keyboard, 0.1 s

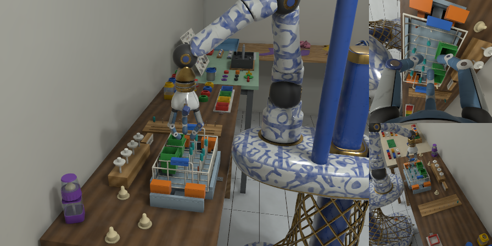R -1 487 1006, 0 100 -1, -88 0 47, 33, tips 0 -25 147, 20 12 146, -21 12 147. Base. Camera 686, 0 41 91, 100 1 0

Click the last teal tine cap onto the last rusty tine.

> a7 f3 w26 e2 z3
